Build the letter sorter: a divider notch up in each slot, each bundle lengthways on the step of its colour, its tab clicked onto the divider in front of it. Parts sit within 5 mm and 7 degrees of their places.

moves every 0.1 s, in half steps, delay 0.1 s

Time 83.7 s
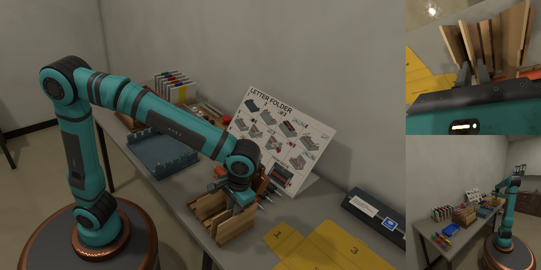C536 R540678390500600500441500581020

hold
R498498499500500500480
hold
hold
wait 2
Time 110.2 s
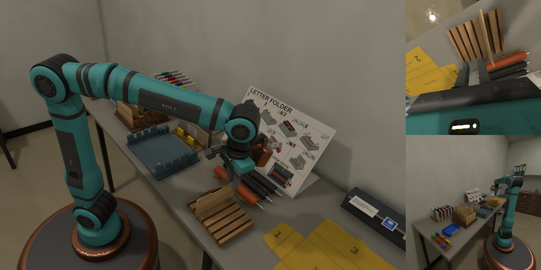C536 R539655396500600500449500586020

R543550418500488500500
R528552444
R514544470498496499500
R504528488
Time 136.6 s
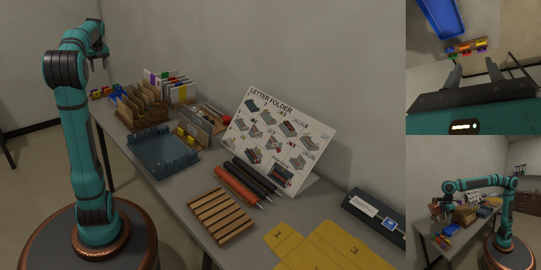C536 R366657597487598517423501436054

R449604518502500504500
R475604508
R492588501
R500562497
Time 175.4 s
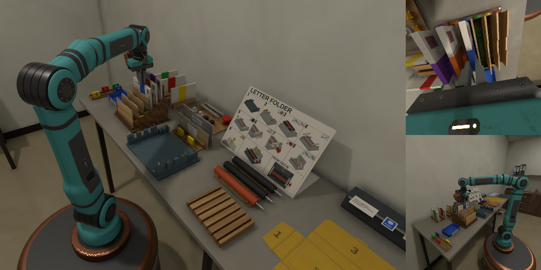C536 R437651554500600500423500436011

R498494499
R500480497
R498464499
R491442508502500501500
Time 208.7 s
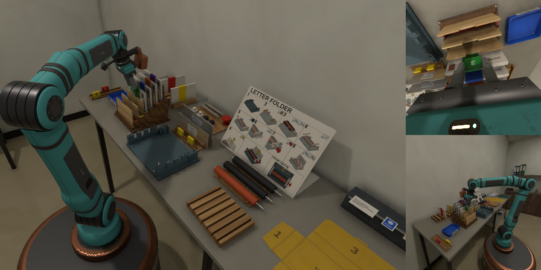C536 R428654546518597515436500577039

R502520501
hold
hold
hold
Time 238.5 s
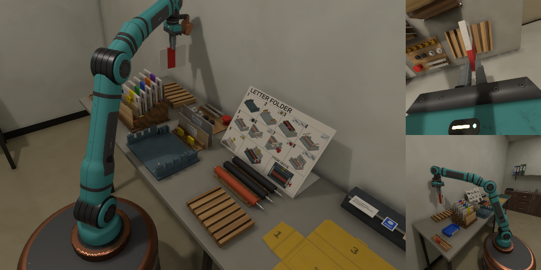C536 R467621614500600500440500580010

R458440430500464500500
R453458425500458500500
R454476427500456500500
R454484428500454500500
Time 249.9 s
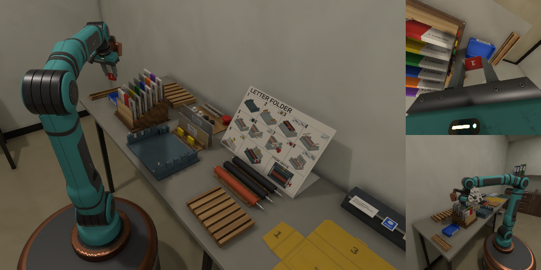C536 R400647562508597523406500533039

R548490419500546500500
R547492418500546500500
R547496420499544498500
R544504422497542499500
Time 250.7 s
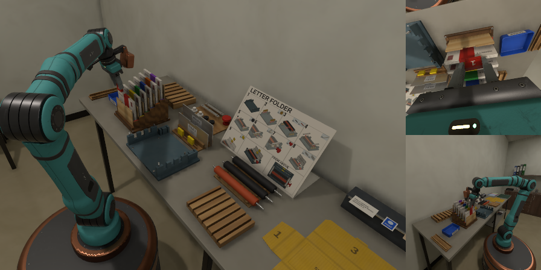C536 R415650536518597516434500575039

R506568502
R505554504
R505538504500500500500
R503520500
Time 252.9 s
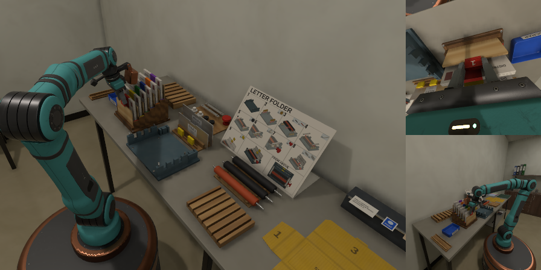C536 R416667537518597515436500577039

R498510499
R498512499
R498512499
R498516499
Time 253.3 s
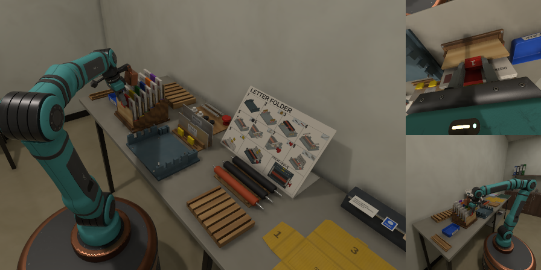C536 R416669537519597516436500577039

R498498499500500500500
hold
hold
hold
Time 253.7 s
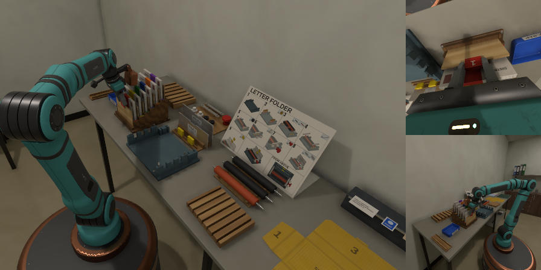C536 R416669537519597516436500577039

hold
hold
R500498497500500500510
R500498497500500500509
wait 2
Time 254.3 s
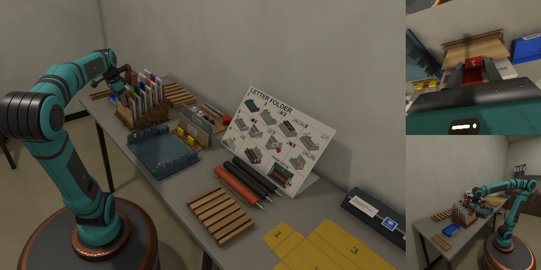C536 R416669537518597516436500577048

R497494497
R495482496
R492462494
R491428492497500503500
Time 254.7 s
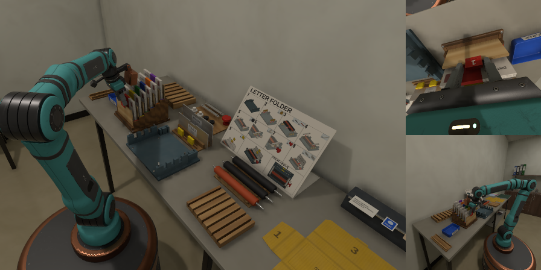C536 R416666537519597516436500577048

R489398491496500505500
R491378492492500509500
R495372496488500514500
R508372506487500515500
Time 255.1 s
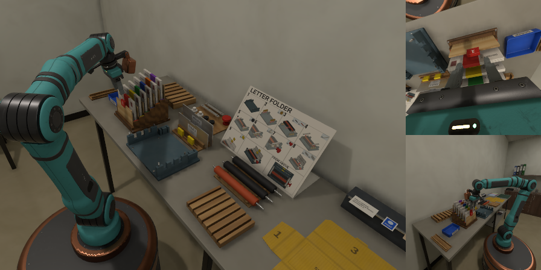C536 R415647536514598512436500577048

R522378518486500517540
R541390535487500515540
R558404549488500514530
R565422554489500509500
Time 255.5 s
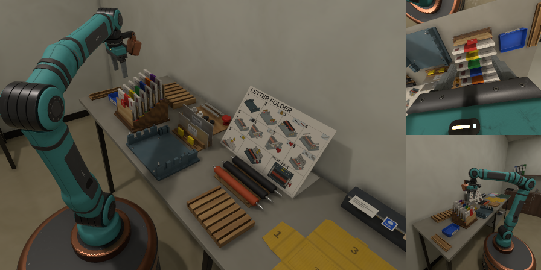C536 R421627541504600504436499577090

R560436550492500506500
R543454536495500503500
R529468521497500503500
R515484510
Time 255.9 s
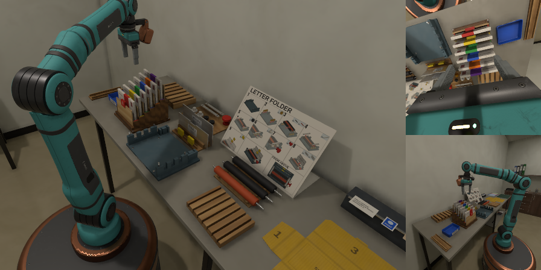C536 R429618548500600500436500577090

hold
hold
hold
hold
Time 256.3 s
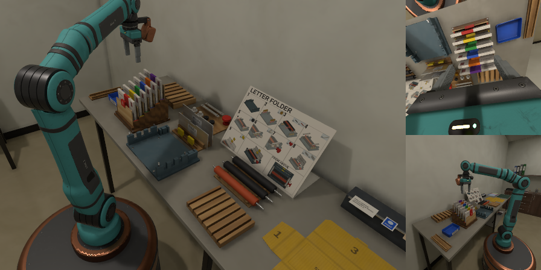C536 R430617549500600500436500577090

hold
hold
hold
hold
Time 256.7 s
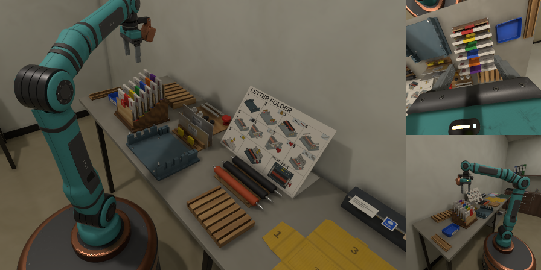C536 R430617549500600500436500577090

hold
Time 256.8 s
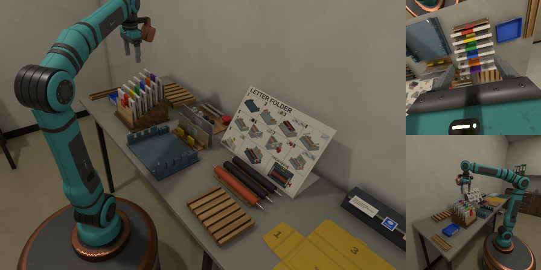C536 R430617549500600500436500577090

hold
hold
hold
hold
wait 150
done
